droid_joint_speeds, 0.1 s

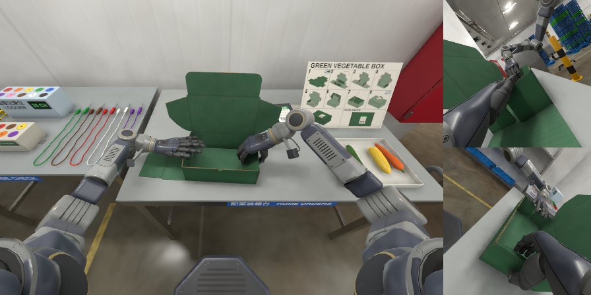R joints 44 58 -72 83 86 -79 -54, 486 -118 55, 0 1 -100, 8 100 1, 42, tips 15 22 124, 21 77 125, 4 81 125, -12 81 122, -28 77 109. L joints 42 51 -65 48 119 -88 -95, 510 144 25, -7 -59 -80, -3 81 -59, 26, tips 52 -106 73, 26 -141 100, 4 -153 102, -17 -145 98, -42 -128 78. Torso joints 513. Base. Head 0 50. Camera 108 0 590, 64 0 -77, 0 -100 0

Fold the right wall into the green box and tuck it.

[0.06, -0.03, -0.01, -0.01, 0.00, -0.02, -0.07, 0.64, 0.000, 0.011, 0.002, 0.000, 0.000, 0.000, 0.000, -0.025, 0.000, 0.000, 0.000, 0.000, -0.001, -0.025, 0.000, 0.00, 0.00, 0.00, 0.01, 0.00, 0.00, 0.00, 0.70, 0.000, 0.000, 0.000, 0.000, 0.000, 0.000, 0.000, 0.000, 0.000, 0.000, 0.000, 0.000, 0.000, 0.000, 0.000, 0.000, 0.000, 0.000, 0.00, 0.00, 0.00]
